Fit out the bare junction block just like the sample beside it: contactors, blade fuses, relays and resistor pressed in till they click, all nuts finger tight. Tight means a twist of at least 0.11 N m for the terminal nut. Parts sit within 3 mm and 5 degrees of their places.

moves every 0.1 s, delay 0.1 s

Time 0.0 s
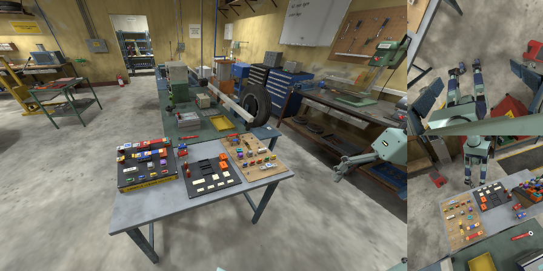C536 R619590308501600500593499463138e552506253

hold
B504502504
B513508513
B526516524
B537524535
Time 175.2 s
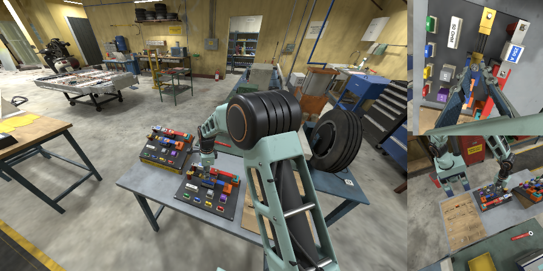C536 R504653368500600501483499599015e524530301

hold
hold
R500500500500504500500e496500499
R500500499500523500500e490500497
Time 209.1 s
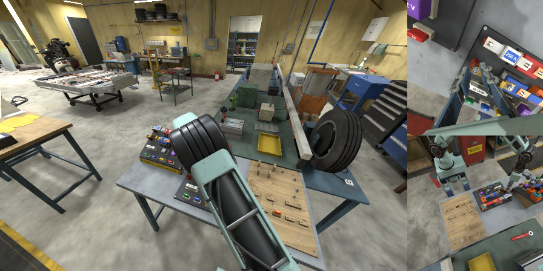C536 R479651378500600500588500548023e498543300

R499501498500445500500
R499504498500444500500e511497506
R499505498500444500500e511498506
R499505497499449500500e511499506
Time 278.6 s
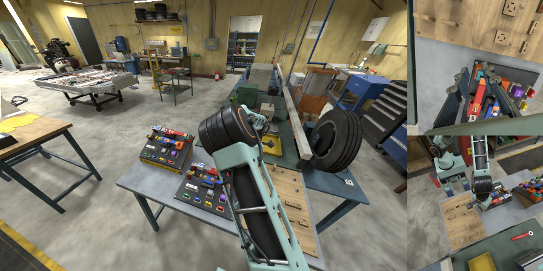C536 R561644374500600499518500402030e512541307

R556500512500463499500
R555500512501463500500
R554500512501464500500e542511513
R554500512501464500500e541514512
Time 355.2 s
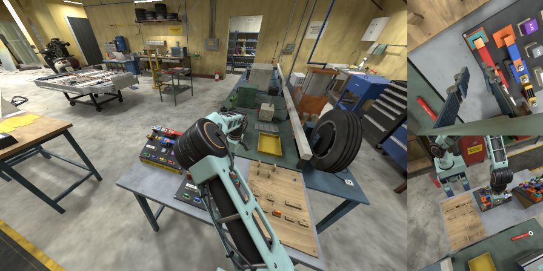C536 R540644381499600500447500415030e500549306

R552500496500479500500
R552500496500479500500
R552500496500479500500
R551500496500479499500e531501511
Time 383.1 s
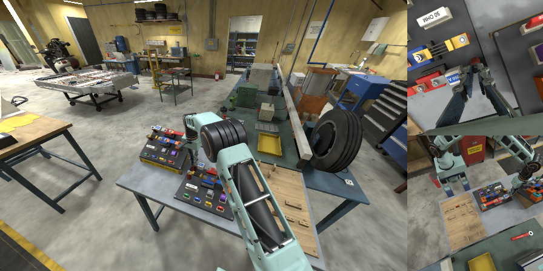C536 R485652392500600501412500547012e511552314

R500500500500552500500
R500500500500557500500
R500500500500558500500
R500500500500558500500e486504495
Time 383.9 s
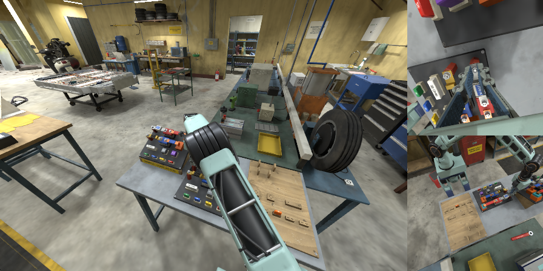C536 R485653392500600500544500590012e502553311

R500500500500558500500e487506497
R500500500500557500500
R500500500500558500500
R500500500500558500500
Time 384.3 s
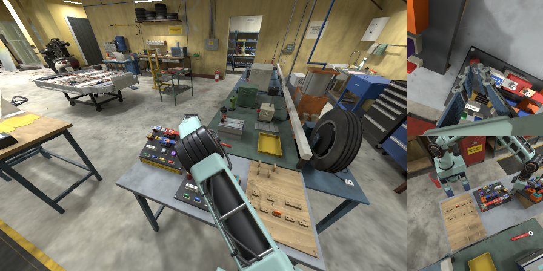C536 R485653392500600500597500524012e497556309

R500500500500557500500e488508497
R500500500500558500500
R500500500500558499500
R500500500500557500500
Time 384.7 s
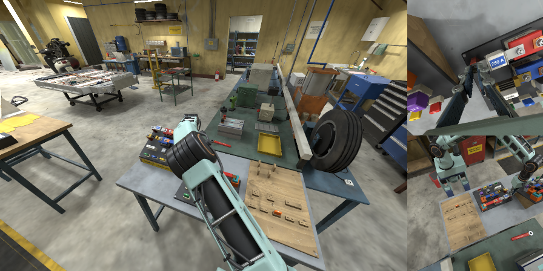C536 R485653392500600500581500441012e493559307

R500500500500557500500
R500500500500558500500e490510498
R500500500500558500500
R500500500500558500500
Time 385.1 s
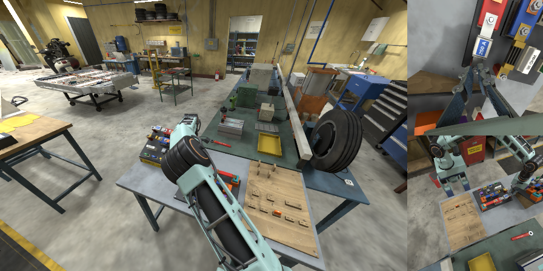C536 R485653392500600500496500400012e488563306

R500500500500558500500
R500500500500557499500e492510498
R500500500500545500500
R500500500500521500500
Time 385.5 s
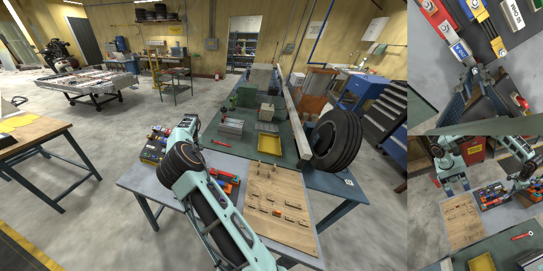C536 R485653392500600500422500437012e486566305

hold
hold
R500500500500500500510
hold
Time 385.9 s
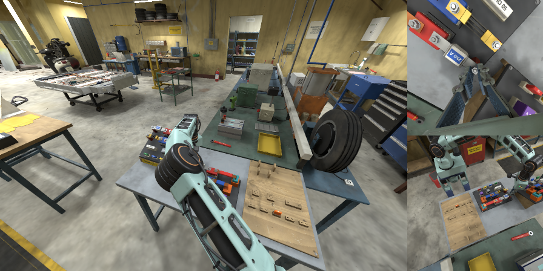C536 R485653392500600500416500445012e486566305

hold
hold
R501500500500496500500
R500498500500476500500
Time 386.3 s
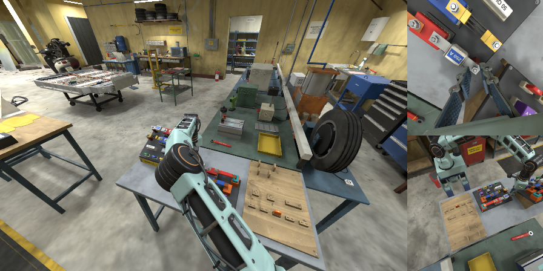C536 R485653392500600500416500445022e486566305

R500495500500454500500
R500496500500444500500e506493502
R501499500500443500500e505494502
R500501500500442500500
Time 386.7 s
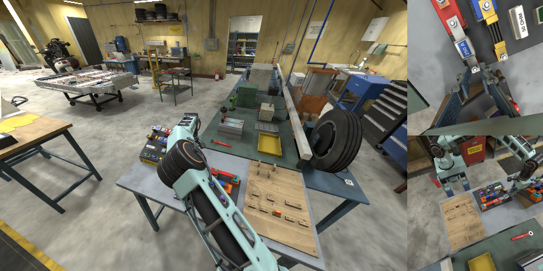C536 R485652392500600500459500409022e488563306

R500500500500443500500
R500499500500443500500
R500499500500442500500e507494502
R500500500500442500500
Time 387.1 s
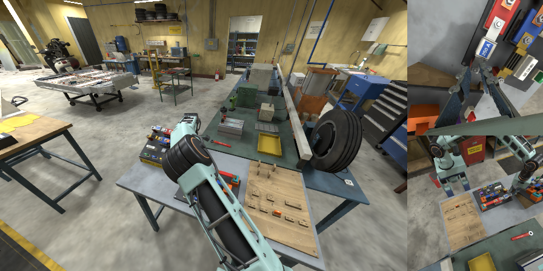C536 R485652392500600500554500416022e492559307

R500501500500443500500
R500500500500442500500
R500499500500442500500
R500500500500443500500e508496503
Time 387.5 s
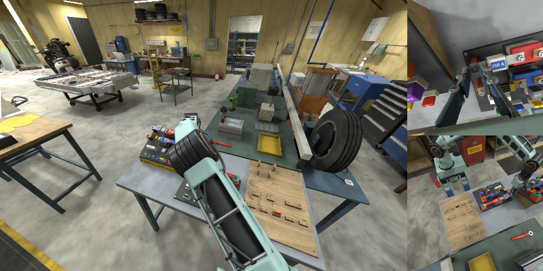C536 R485652392500600500597500476022e495557308

R500500500500442500500
R500500500500442500500
R501499500500442500500
R500500500500443500500
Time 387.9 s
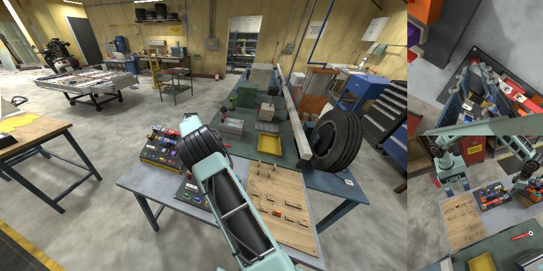C536 R485652392500600500574500568022e501554310

R499500500500443500500e509497503
R500500500500443500500
R500500500500442500500
R501501500500442500500
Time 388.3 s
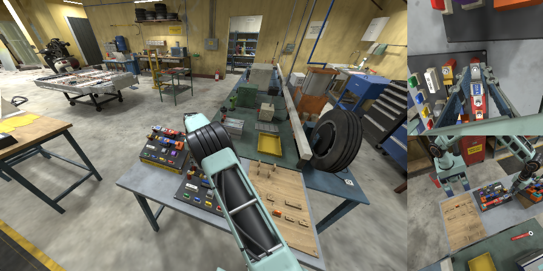C536 R485651392500600500507500600022e504552311

R500502500500442500500
R500503500500442500500e509499504
R500503500500447500500
R500502500500467500500
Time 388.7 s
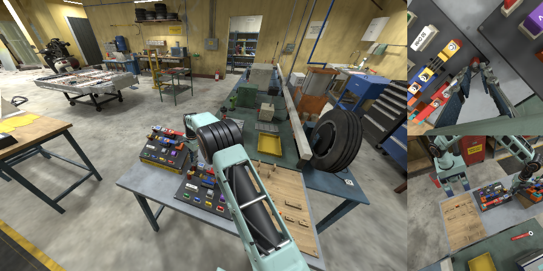C536 R485652392500600500428500569022e509552313

R500500500500488500478
hold
R499500500
hold
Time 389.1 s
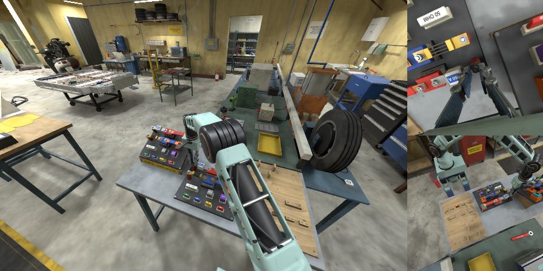C536 R485653392500600500410500545014e511552314

hold
hold
R500500500500504500500
R500501500500524500500
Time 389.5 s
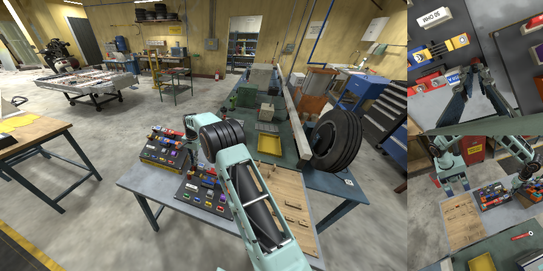C536 R485653392500600500411500545012e511552314

R500501500500546500500
R500501500500555500500
R500501500500557500500e486503495
R500501500500557500500
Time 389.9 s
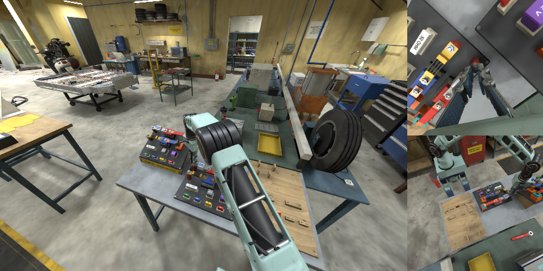C536 R485653392500600500458500591012e507553312

R500501500500557500500
R500501500500557500500
R500501500500557499500
R500501500500558499500e486506496
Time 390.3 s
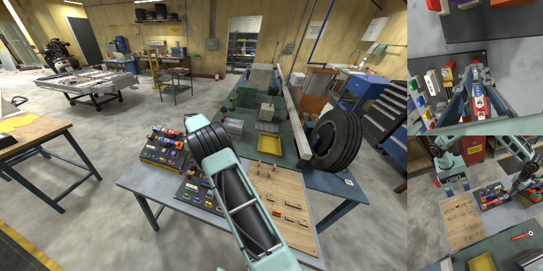C536 R485653392500600500542500591012e502554311

R500501500500558500500
R500501500500556500500
R500501500500557500500e488507496
R500501500500557500500
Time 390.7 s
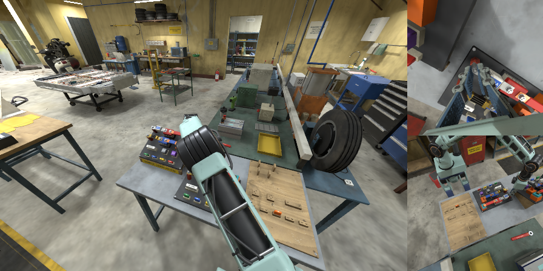C536 R485653392500600500597500526012e497556309

R500501500500557500500
R500501500500557500500
R500501500500556500500e488509497
R500501500500558500500
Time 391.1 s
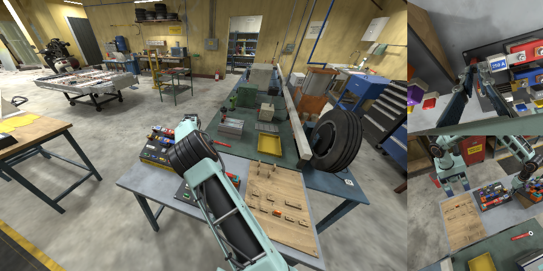C536 R485653392500600500588500453012e494558308

R500500500500558500500
R500500500500557500500
R500500500500557500500
R500500500500553500500e492509499
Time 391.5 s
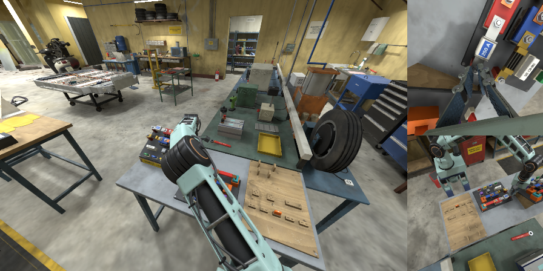C536 R485653392500600500510500401012e489562306

R500500500500548500500
R500500500500547500500
R500500500500543500500
R501500500500528500500
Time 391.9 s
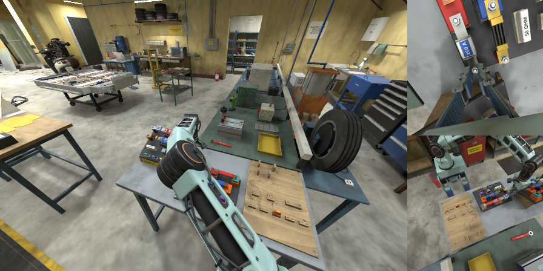C536 R485653392500600500449500414013e487564306

R500501500500511500500
hold
hold
R500501500500500500510
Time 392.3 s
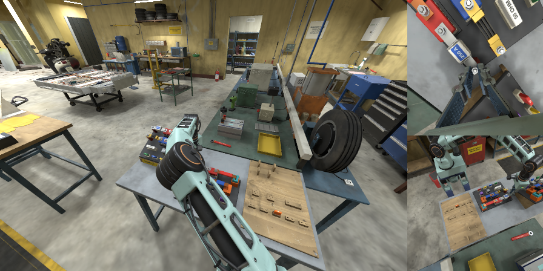C536 R485653392500600500430500429014e486565306

R500501500500500500508
hold
hold
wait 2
R500489499
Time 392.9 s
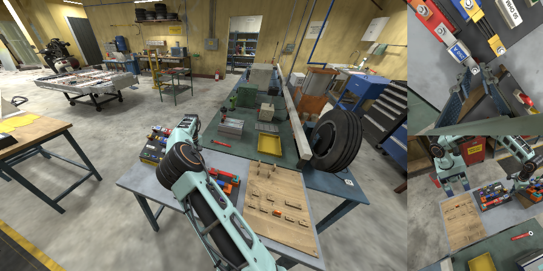C536 R485654392500600500430500429022e486565306

R501476497500500500540e500490496
R501462493500500500540e499484491
R500456489499500500540
R499454488500500500540
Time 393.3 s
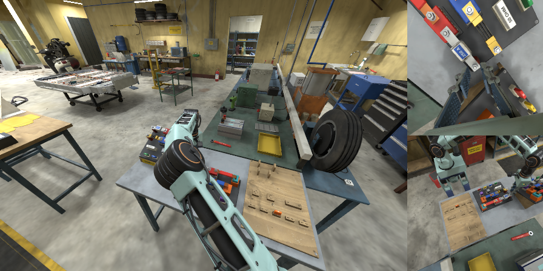C536 R486644390500600500430500429031e486561303

R501459489500500499540
R500471491499500499540
R500482494499500500540
R500492498499500500540
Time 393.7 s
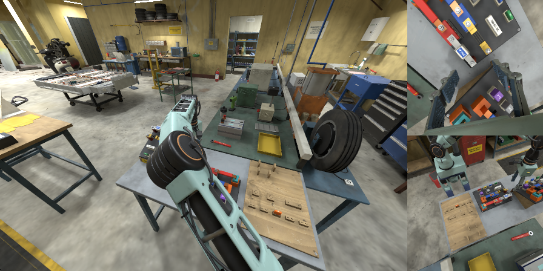C536 R486627386500600500430501429085e487551298

R500497499500500500538
hold
hold
hold
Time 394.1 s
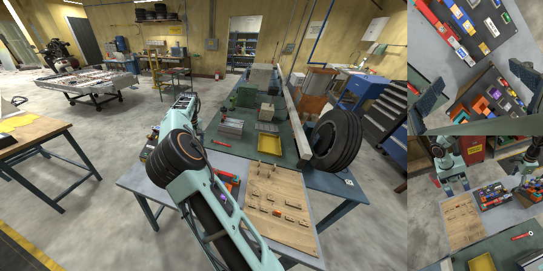C536 R486624385500600500430500429138e488550297

hold
hold
hold
hold
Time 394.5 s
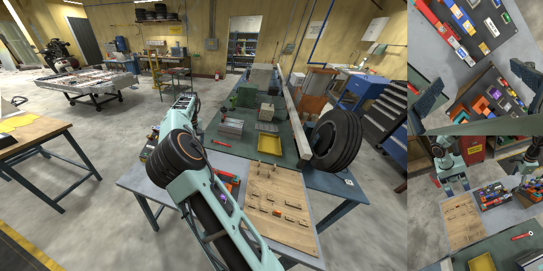C536 R486625385500600500430500429138e488550297

hold
hold
hold
hold
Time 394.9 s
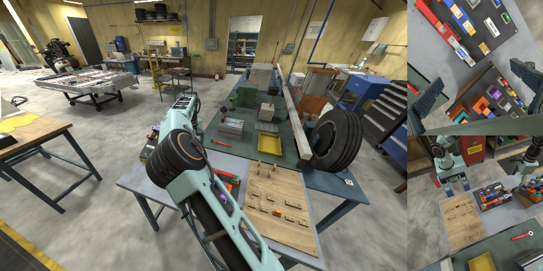C536 R486625385500600500430500429138e488550297

done
